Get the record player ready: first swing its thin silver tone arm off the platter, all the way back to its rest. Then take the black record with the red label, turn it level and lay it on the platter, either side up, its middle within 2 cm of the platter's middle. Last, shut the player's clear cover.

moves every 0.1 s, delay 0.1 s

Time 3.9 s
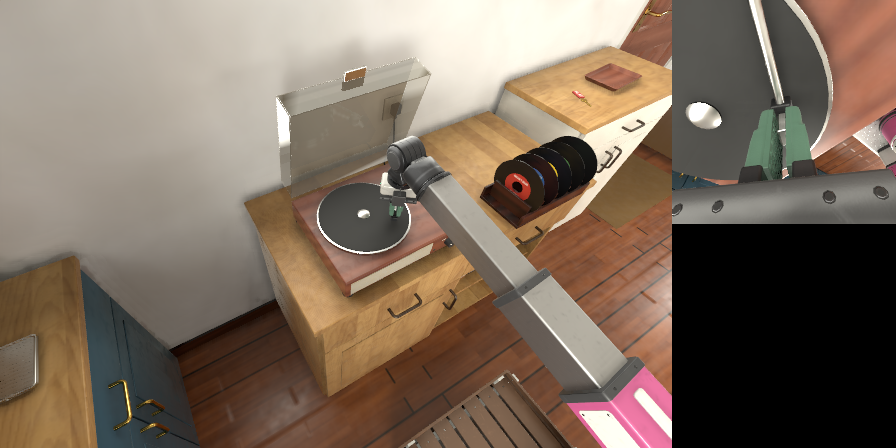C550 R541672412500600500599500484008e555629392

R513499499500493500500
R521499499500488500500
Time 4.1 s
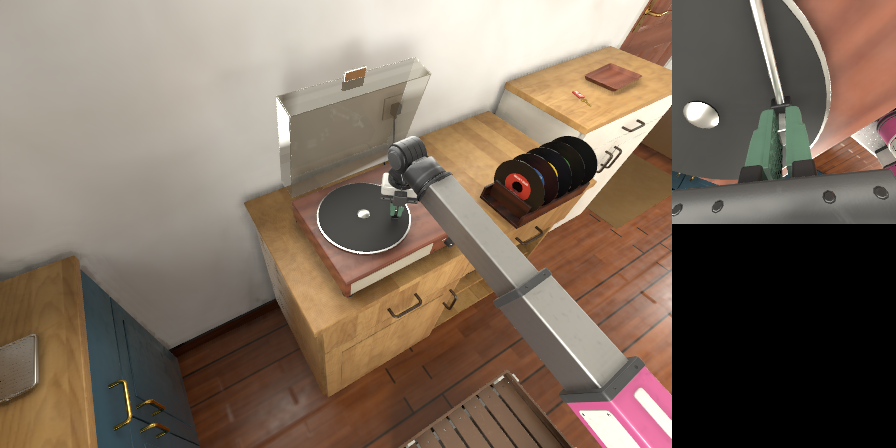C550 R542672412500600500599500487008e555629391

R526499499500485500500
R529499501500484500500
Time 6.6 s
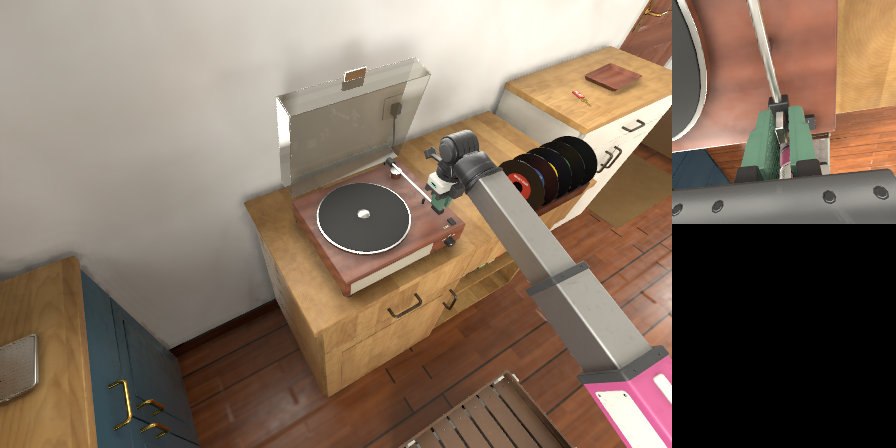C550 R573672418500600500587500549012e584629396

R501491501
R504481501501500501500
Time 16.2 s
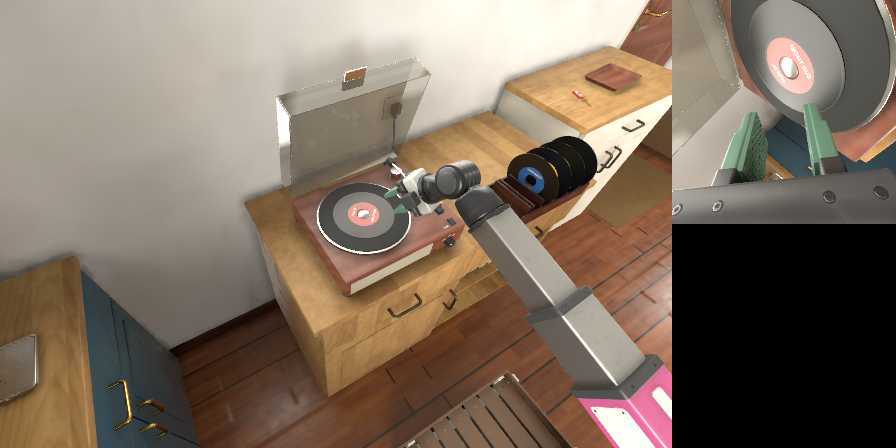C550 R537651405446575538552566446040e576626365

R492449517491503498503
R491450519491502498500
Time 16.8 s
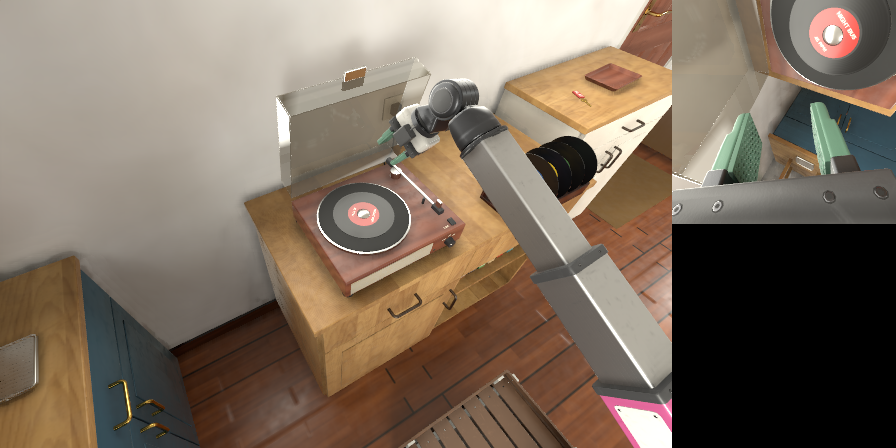C550 R531621417450583525551551431050e568594383

R486455528491503498500
R486456530491503498500
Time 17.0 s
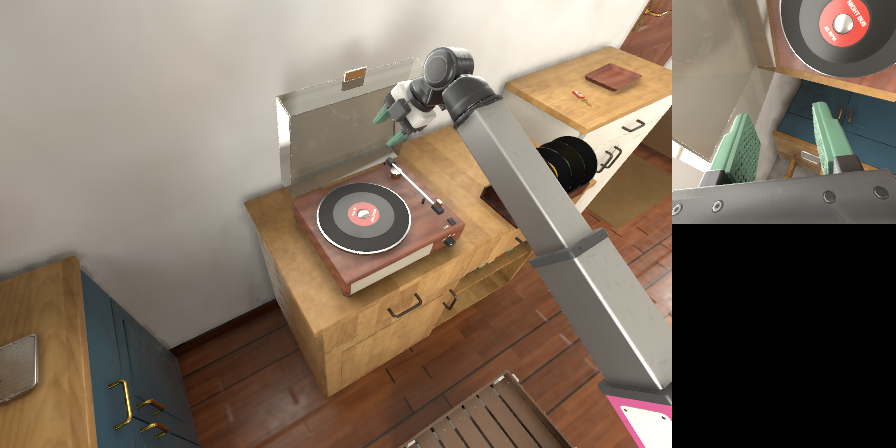C550 R528612422452586520551545427049e564584392

R485459532490503498500
R483462534490502498500
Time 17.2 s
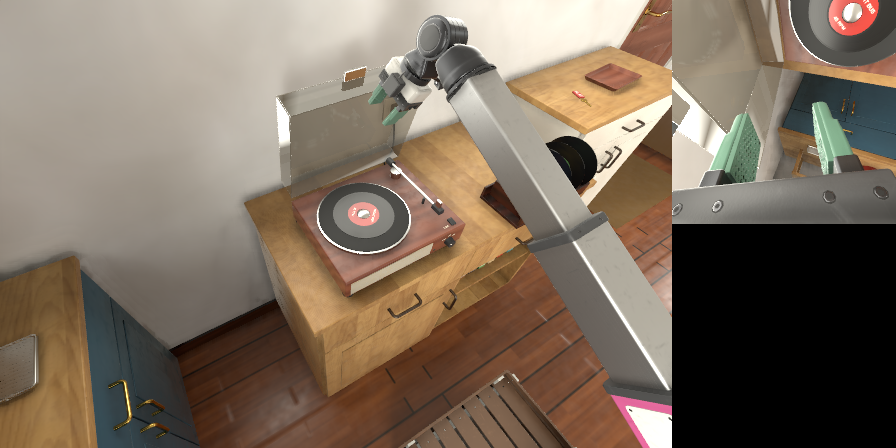C550 R526603428454587515550540423049e561574400

R482464536491502498500
R480469539491502498500
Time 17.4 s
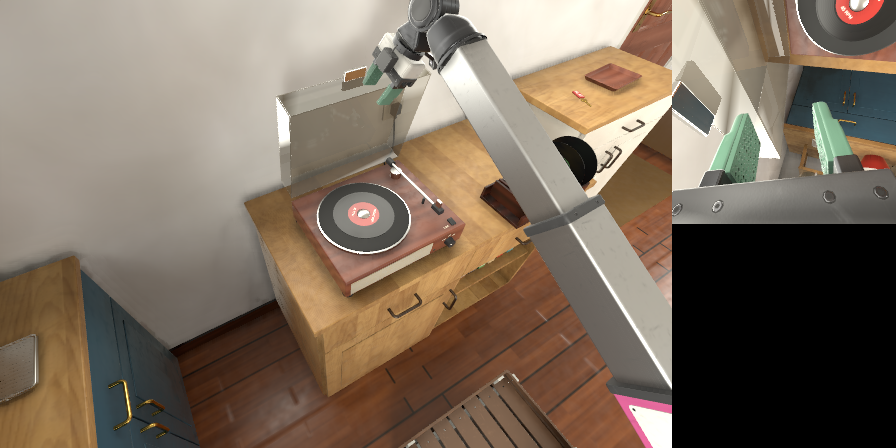C550 R522596435455589509549533420049e556566409

R479475540491502499500
R481484534492502499500
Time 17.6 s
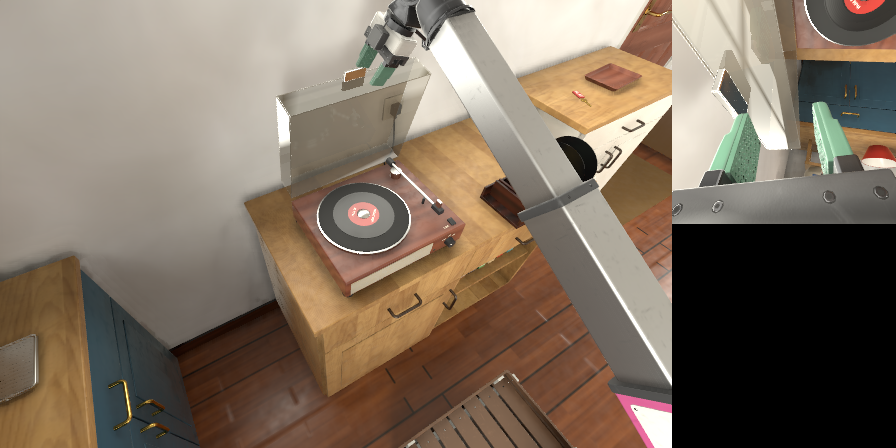C550 R518589443457590504549527417049e552559420

R486491524495502499500
R493496513497501499500
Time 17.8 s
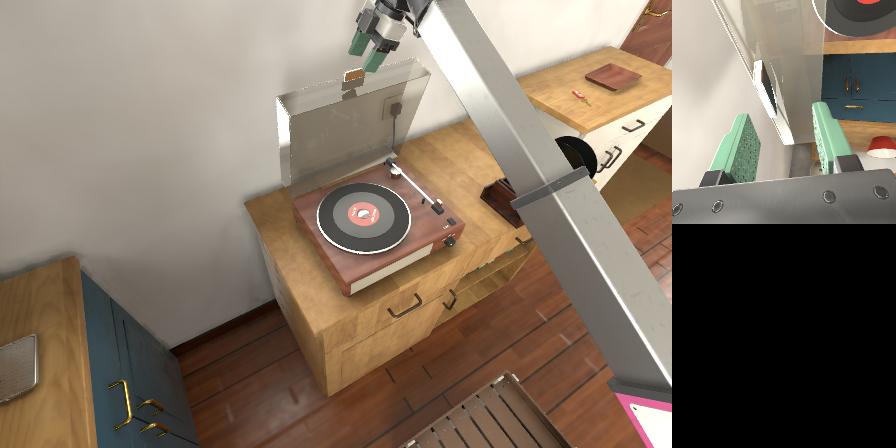C550 R514587450457590500548522415049e547555429

hold
hold
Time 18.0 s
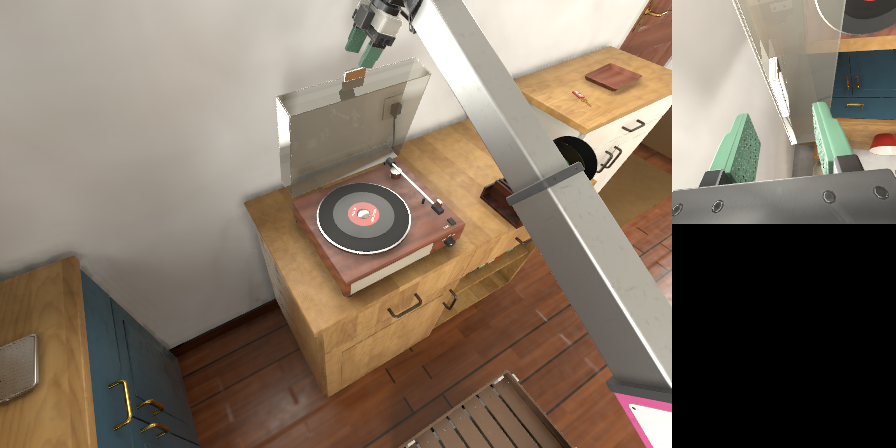C550 R513586452458591499547521414049e545554433

hold
hold
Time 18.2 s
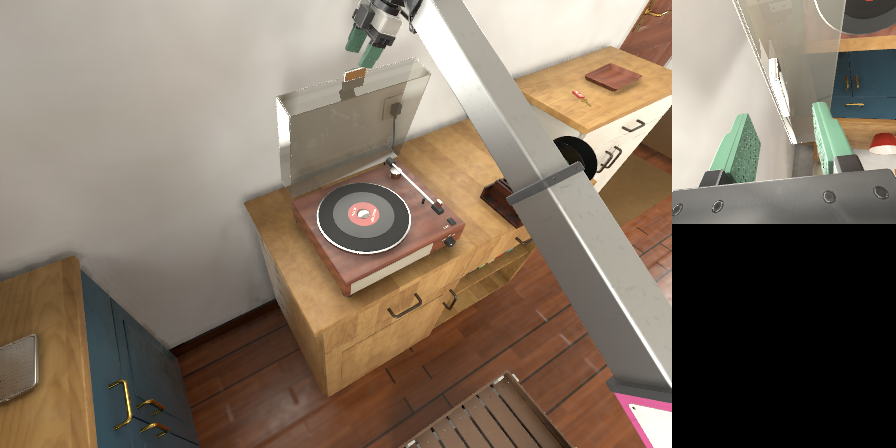C550 R513586452458591499547521414049e545554434

R498509502500500500481
R496519504500500500477
R495523505
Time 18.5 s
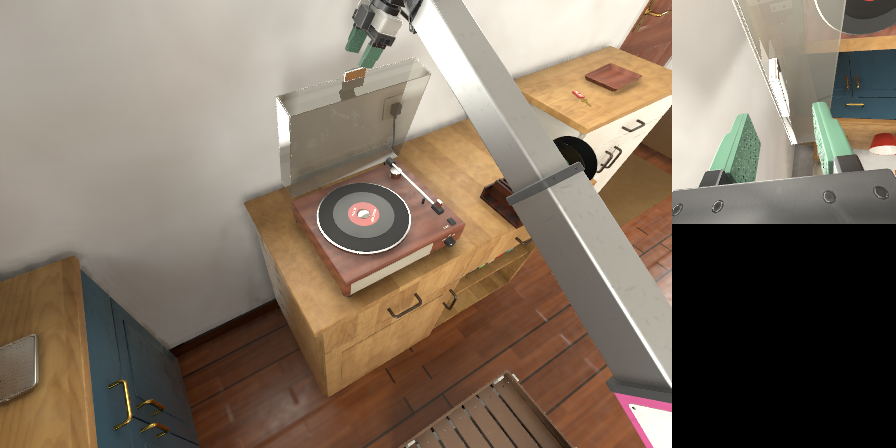C550 R513587452458591499547521414049e545555434

R497519504
R499512503
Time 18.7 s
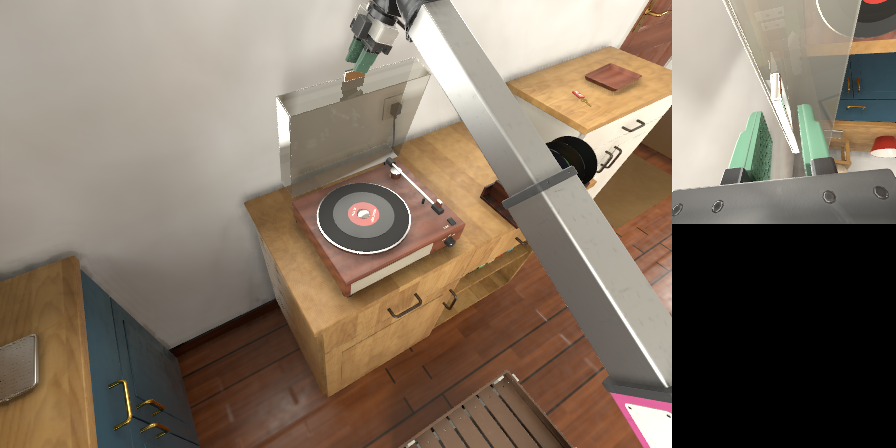C550 R512592453458591499547521414026e544559435

R500504501
hold
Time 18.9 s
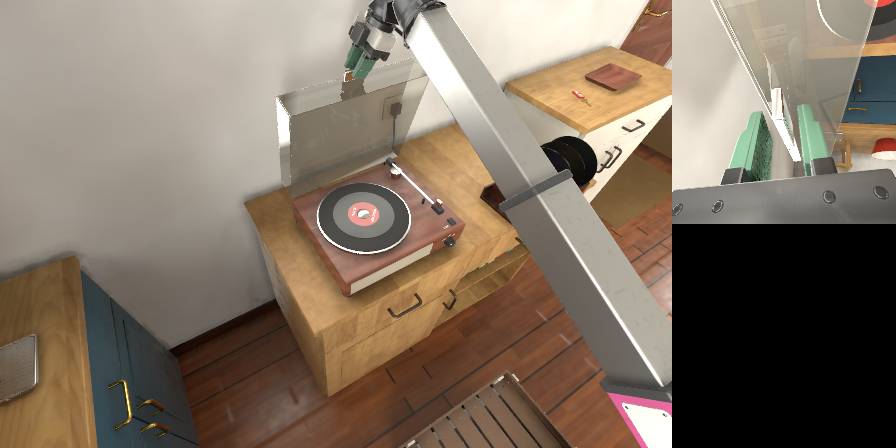C550 R512596454458591499547521414026e544562435

R500499500500500500482
R500499500
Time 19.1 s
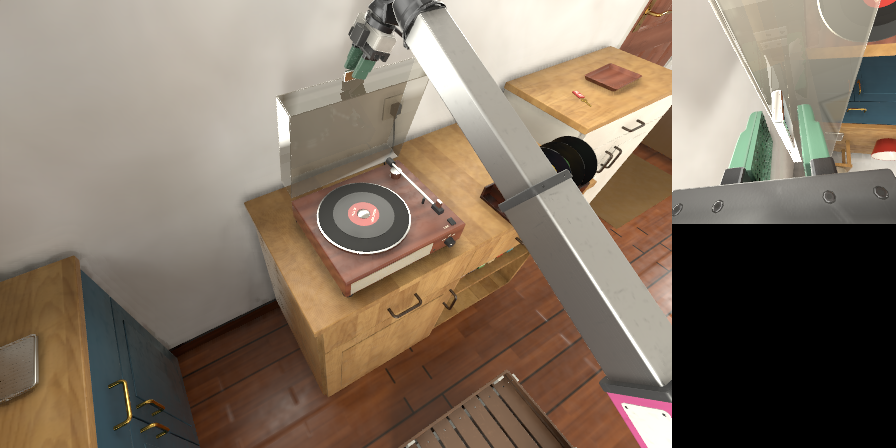C550 R512596454458591499547521414026e544562435

hold
hold
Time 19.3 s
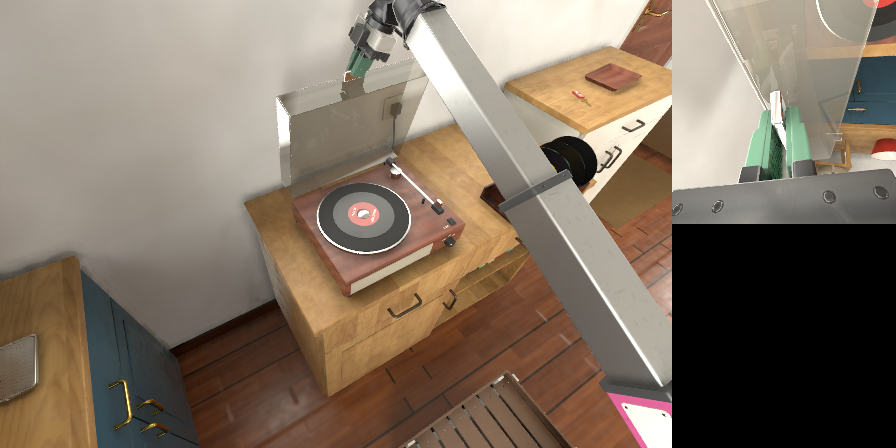C550 R512596454458591499547521414008e544563435

R500498501500500500497
hold
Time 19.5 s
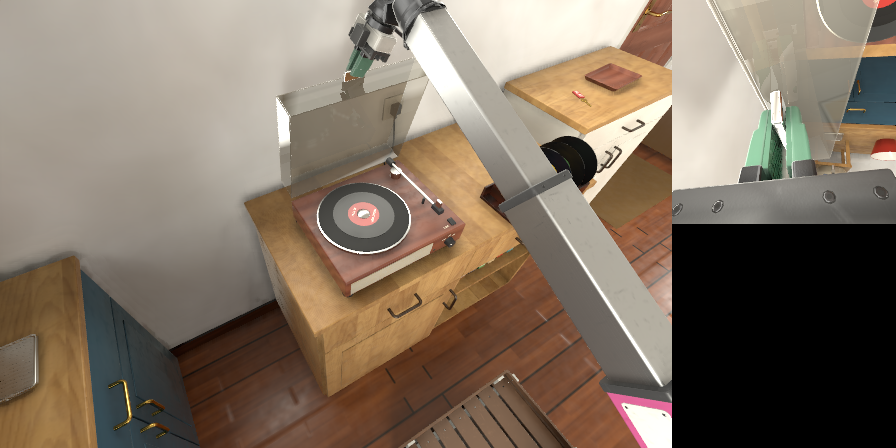C550 R512596454458591499548521415008e544563435

R501498499
R507499488503501502500
R514501475508500505500
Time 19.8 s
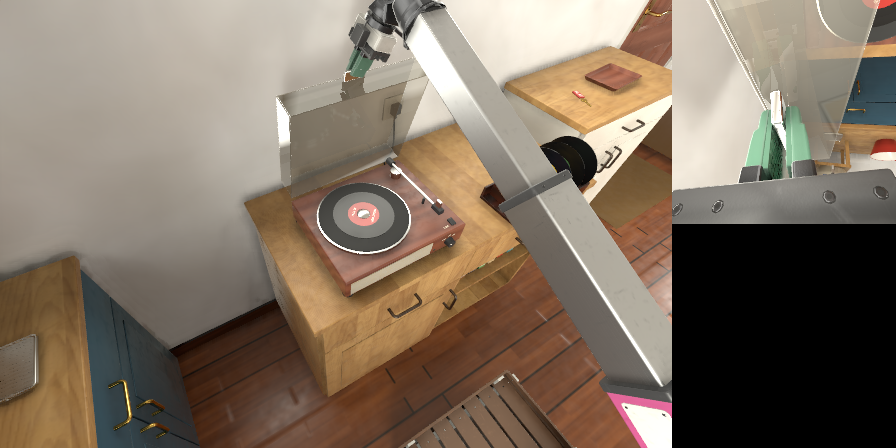C550 R512596454458591499548521415008e544563435

R522504461513500507500
R526507454515500509500
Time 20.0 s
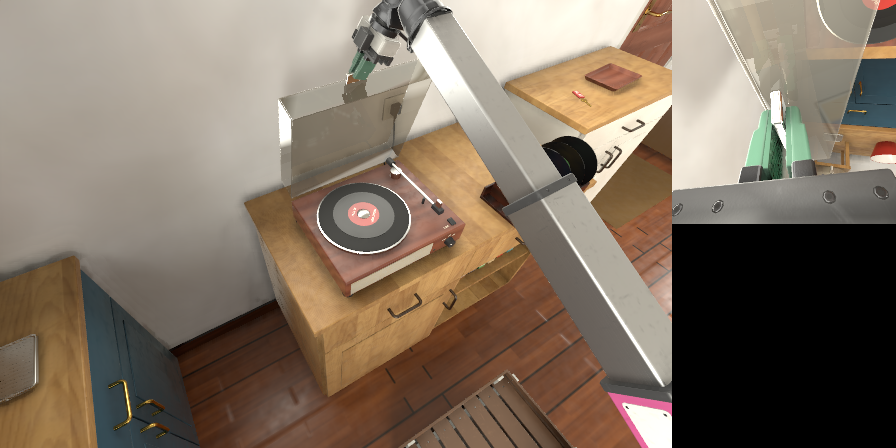C550 R514596449455589503547527416008e547564429

R528511450516500509500
R527515451516500509500
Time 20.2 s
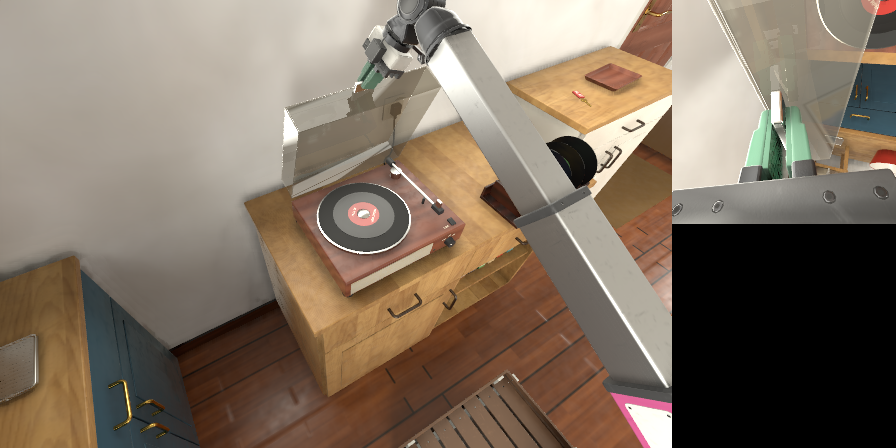C550 R519598441450586513545538419008e555567415

R526519452516500509500
R526522454516500509500
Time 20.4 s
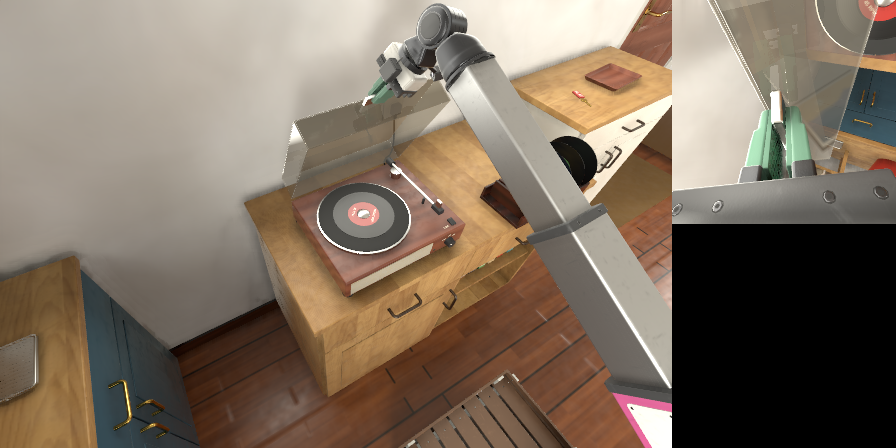C550 R524601431445581522542550424008e563573401

R525526455516500509500
R524529457516500509500
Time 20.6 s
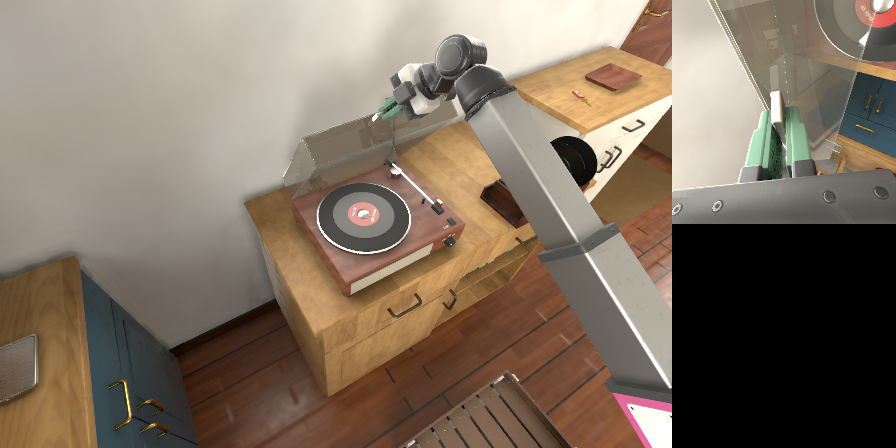C550 R529606422440574531539561431008e570581388

R522533459516500509500
R521536461516500509500
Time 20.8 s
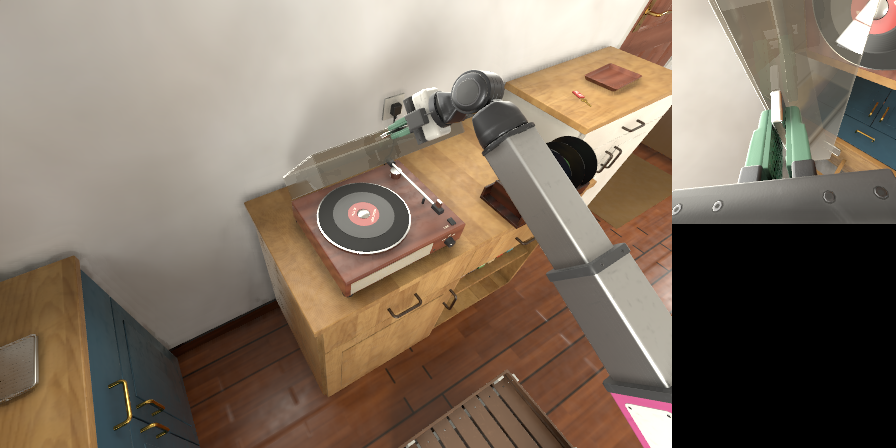C550 R534612414436566539535571438008e577591375

R520539463516500509500
R518541465516500509500
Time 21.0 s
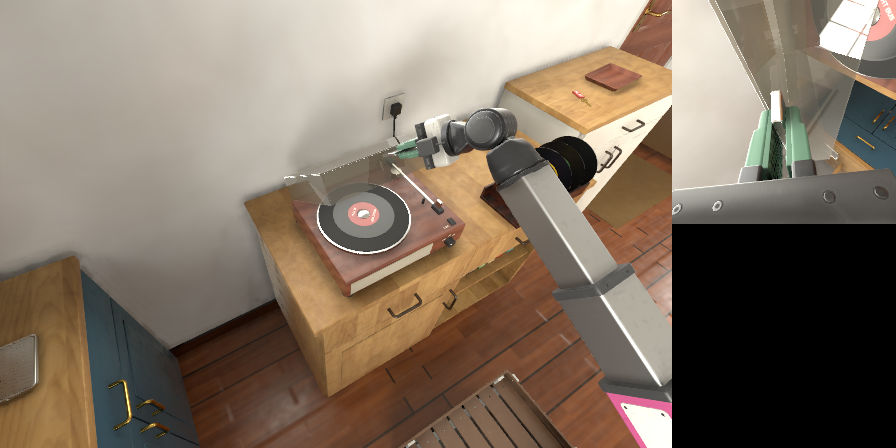C550 R539619406432557546530579447008e583602364

R517544468516500509500
R515546470516500509500
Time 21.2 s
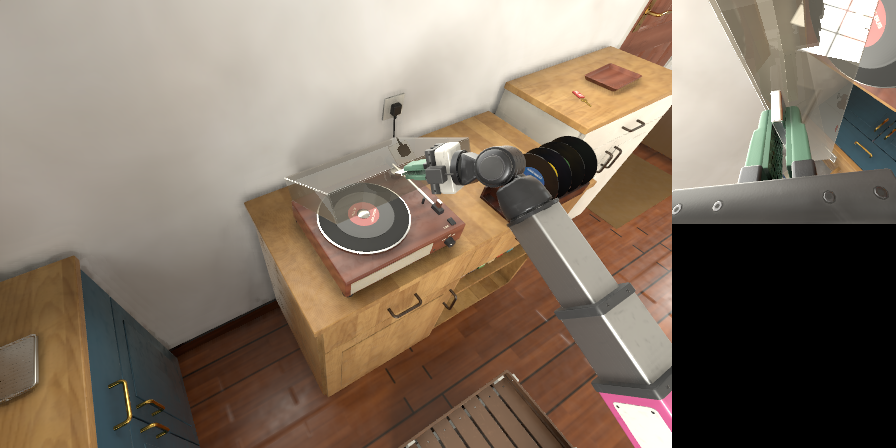C550 R542627399429546552524587456008e589614354

R513549473516500509500
R512550476516499509500
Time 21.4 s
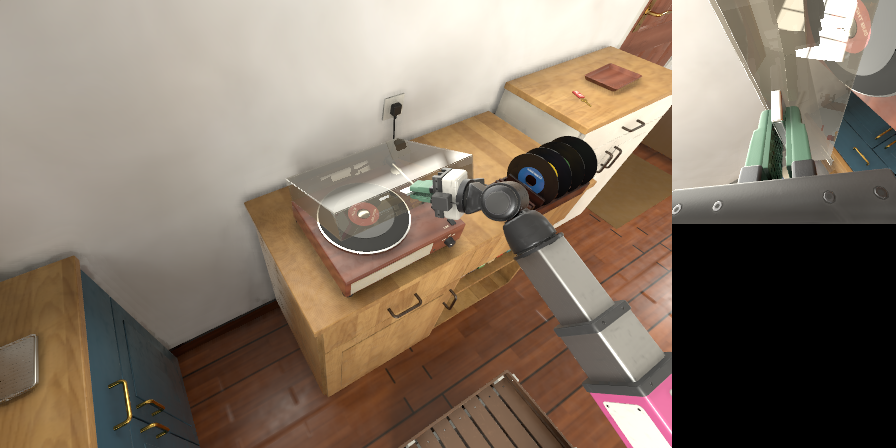C550 R546636393426536557519592466008e594627345

R509551480516499509500
R507549484515499508500
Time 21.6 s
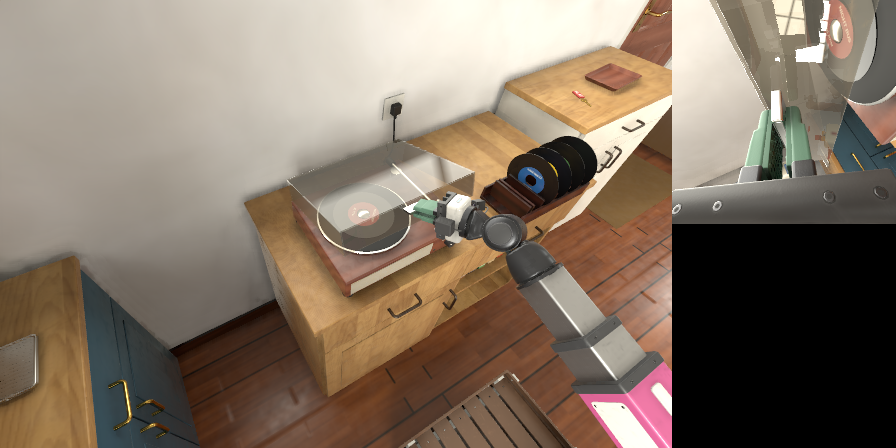C550 R548647388424524560512597477008e598641338

R504540489512500506500
R502530493509500505500
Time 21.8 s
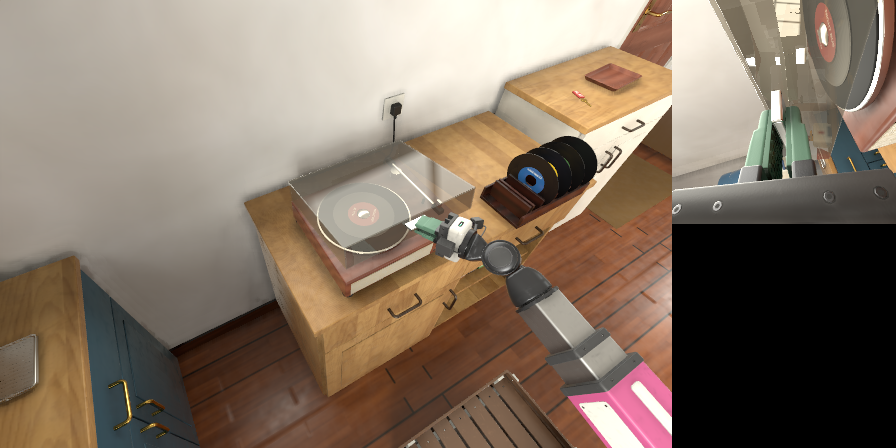C550 R550656385423513562506599488008e600655334

R500521496506500503500
R499515498504500502500
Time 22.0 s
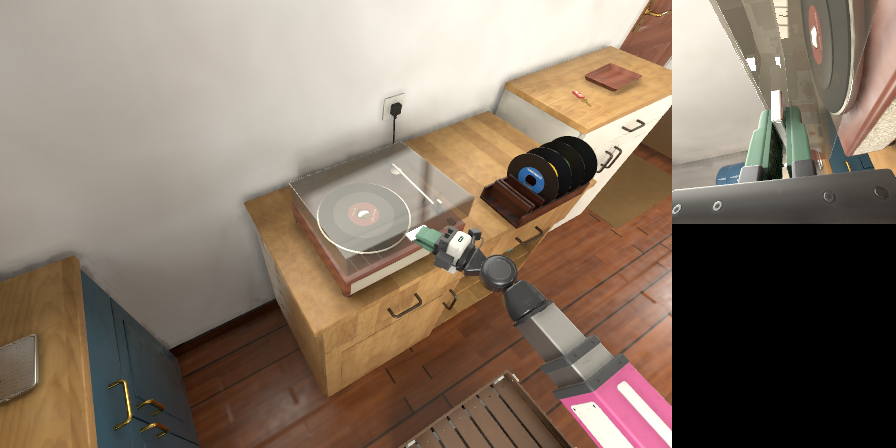C550 R551663384422506563503600495008e602663331

R499510499
R498508499502500501504
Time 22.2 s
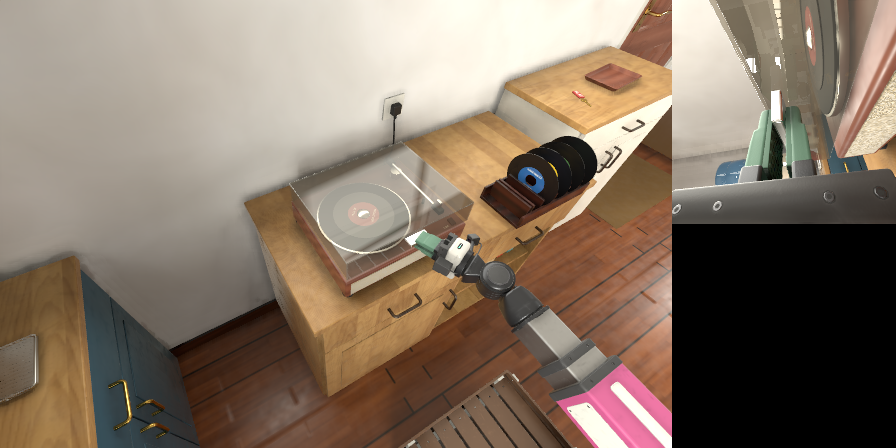C550 R552666383423502563501600498008e602667331

R498507499502500501500
R498506499
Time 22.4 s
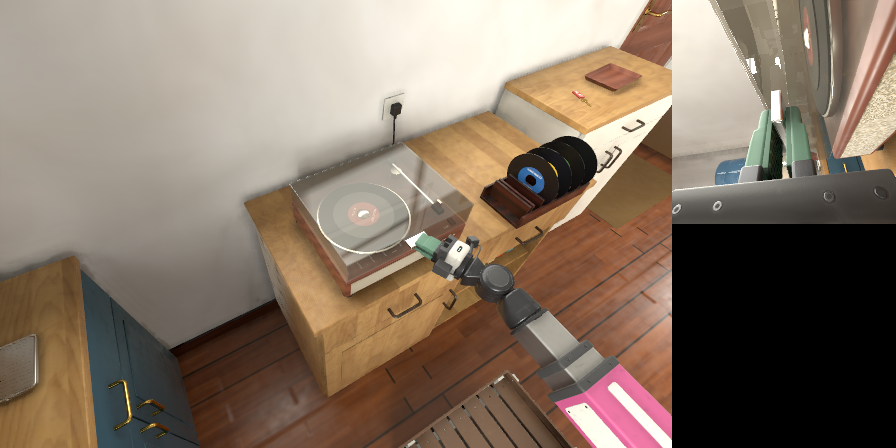C550 R552668383423501563500600499008e602669330

R498504500501500500500
hold
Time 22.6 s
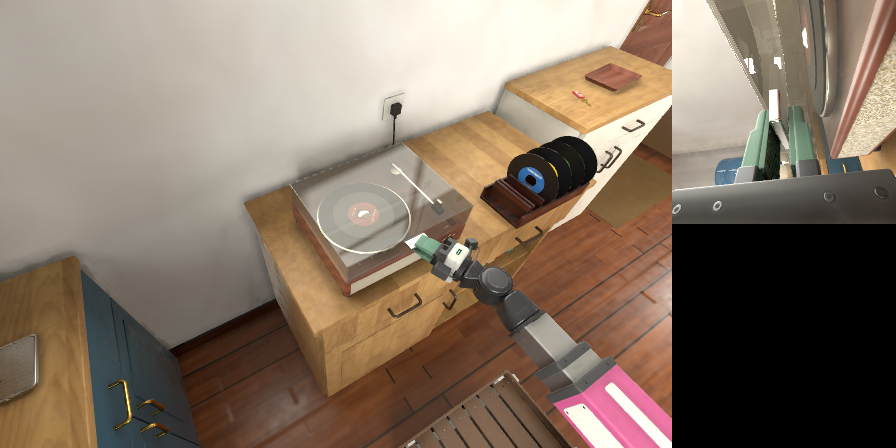C550 R551669382422500563500600500012e602671330

hold
hold
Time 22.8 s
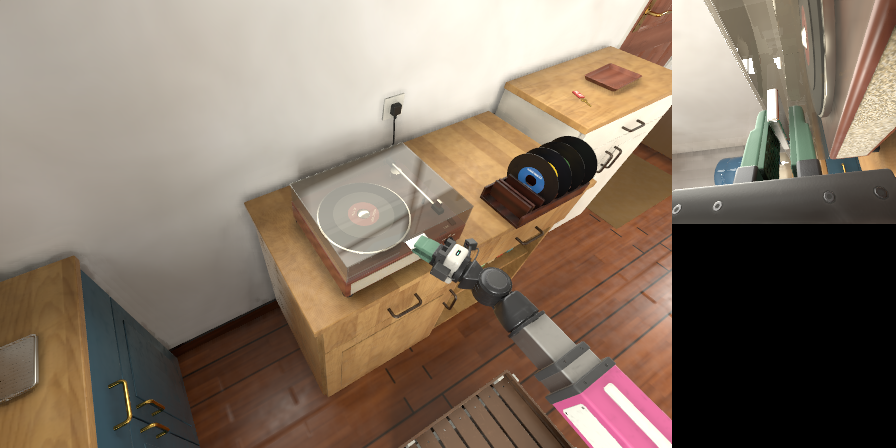C550 R551669382422499563499600501013e602671330

hold
R502501499500500500527
R504501497500500500534
R511500492
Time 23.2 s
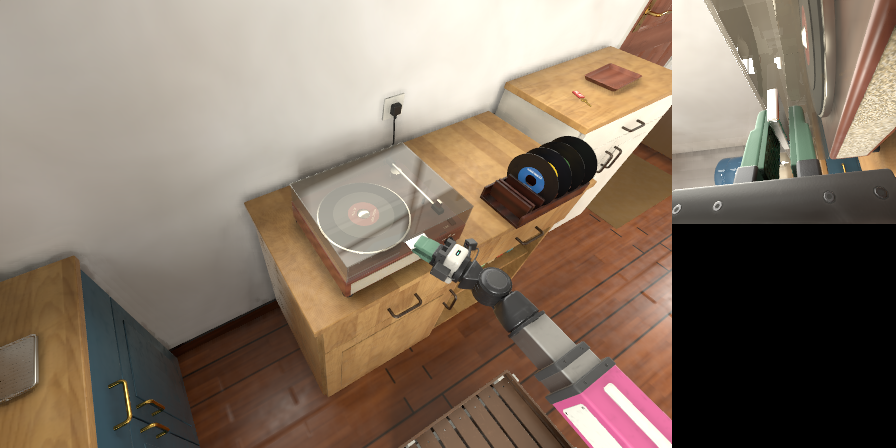C550 R551669382423499563499600501013e602671330

R518499487500500500538
R524492481
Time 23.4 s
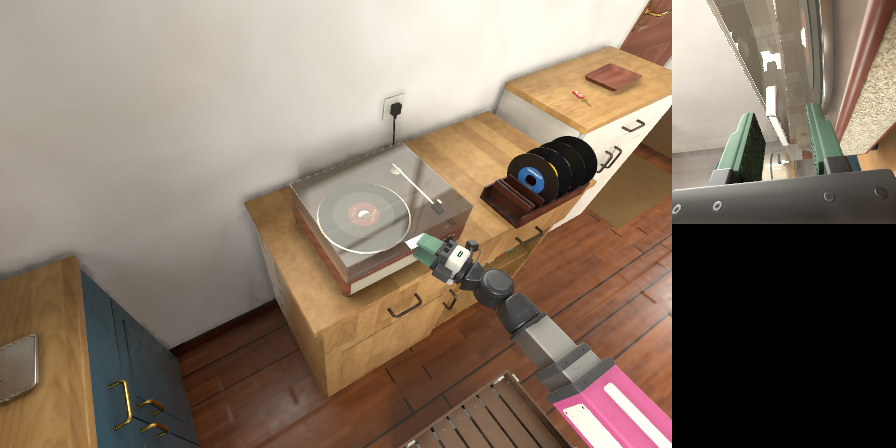C550 R553670381422499563499600501047e603671329

R526486479500500500507
R523484482
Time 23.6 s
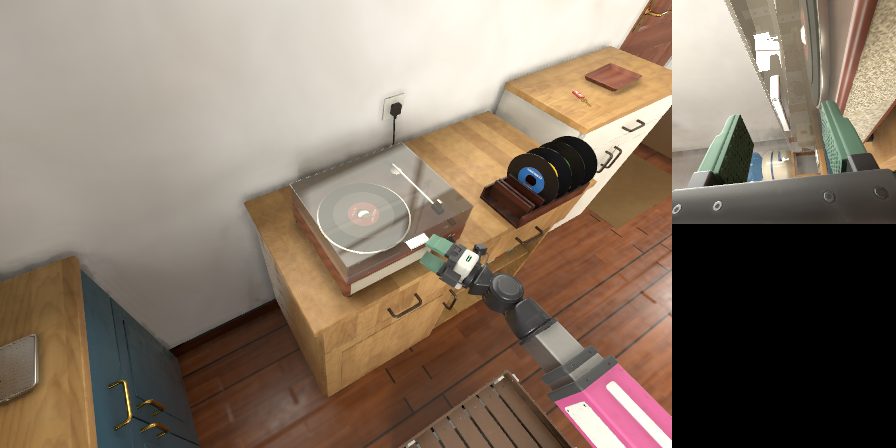C550 R558669377423499563499600501063e608671325

R516487488
R508492494
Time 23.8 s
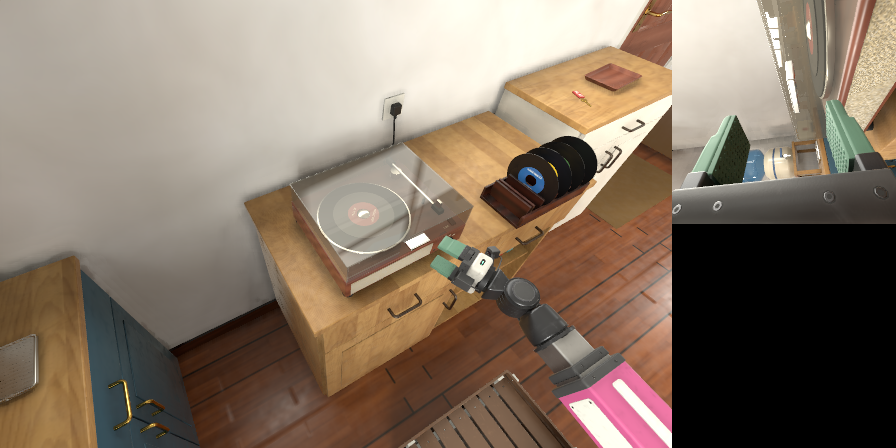C550 R563665373422499563499600501070e612668320

hold
hold
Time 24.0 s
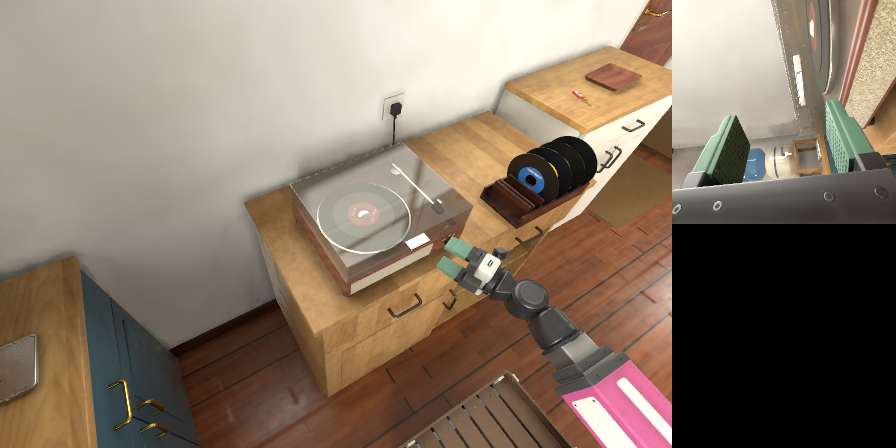C550 R565664372422499563499600501070e614667319

hold
hold
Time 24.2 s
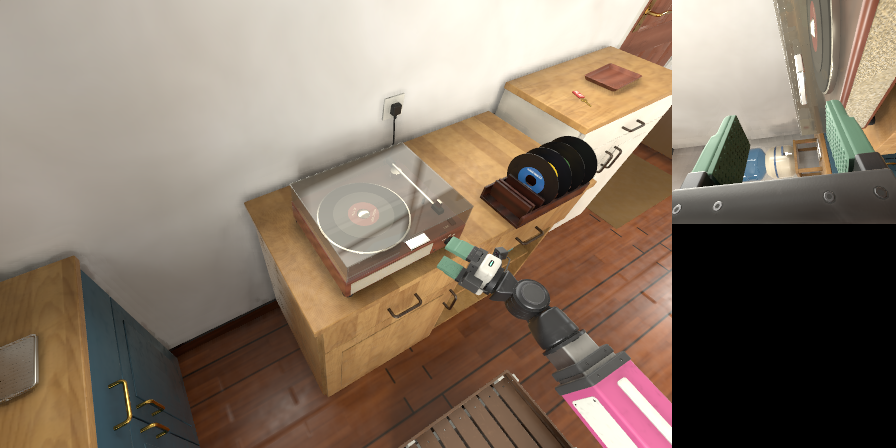C550 R565664372422499563499600501070e614666319

hold
hold
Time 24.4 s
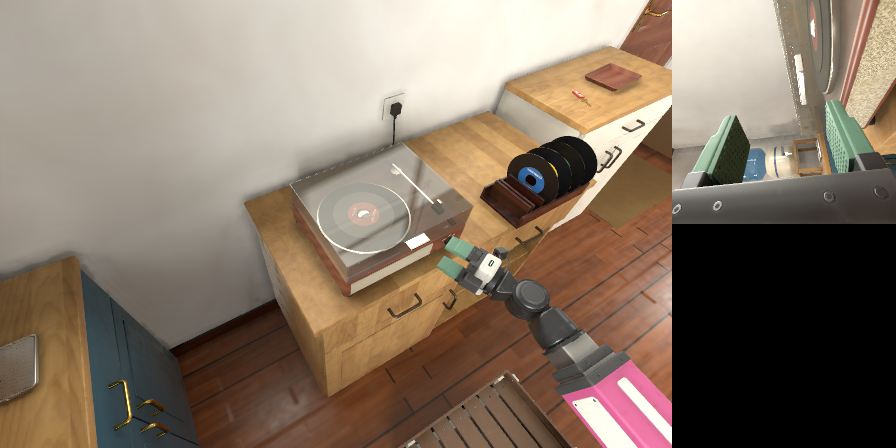C550 R565664372422499563499600501070e614666319

hold
hold
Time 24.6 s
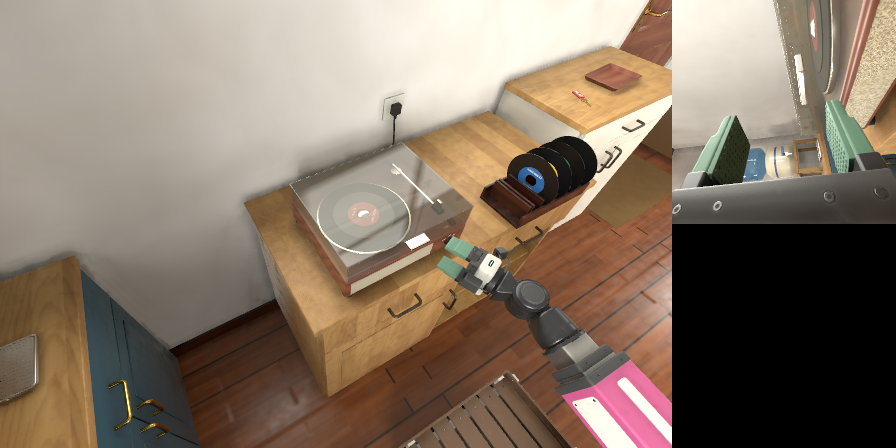C550 R565664372422499563499600501070e614667319

hold
hold
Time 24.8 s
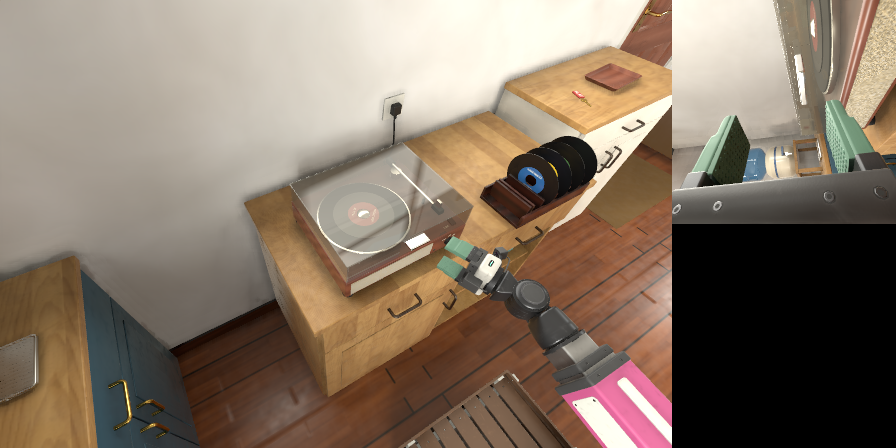C550 R565664372422499563499600501070e614667319

done
